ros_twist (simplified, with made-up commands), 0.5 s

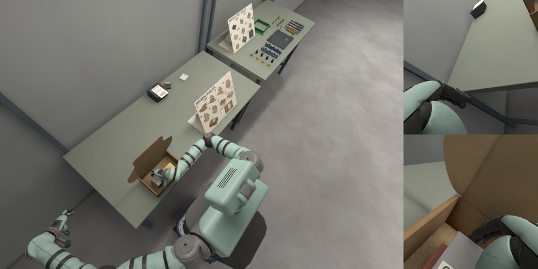R 444 59 846, 0 22 -97, 100 0 0, 66, tips 12 -3 105, 17 75 106, 4 76 105. L 577 495 963, 0 0 -100, -72 69 0, 81, tips 12 10 103, 18 -87 105, 3 -90 106. Base. Camera 126 236 2045, 22 -44 -87, -78 -62 11

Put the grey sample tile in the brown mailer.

right_twist: {linear: {x: 0.000, y: 0.001, z: -0.035}, angular: {x: 0.00, y: 0.00, z: 0.00}}
right_gripper: {position: 0.051}
right_thumb: {thumb_x: 0.000, thumb_y: 0.000, thumb_z: 0.000}
right_index: {index_x: 0.000, index_y: 0.000, index_z: 0.000}
right_middle: {middle_x: 0.000, middle_y: 0.000, middle_z: 0.000}
left_twist: {linear: {x: 0.000, y: 0.000, z: 0.000}, angular: {x: 0.00, y: 0.00, z: 0.00}}
left_gripper: {position: 0.081}
left_thumb: {thumb_x: 0.000, thumb_y: 0.000, thumb_z: 0.000}
left_index: {index_x: 0.000, index_y: 0.000, index_z: 0.000}
left_middle: {middle_x: 0.000, middle_y: 0.000, middle_z: 0.000}
cmd_vel: {linear: {x: 0.000, y: 0.000}, angular: {z: 0.000}}
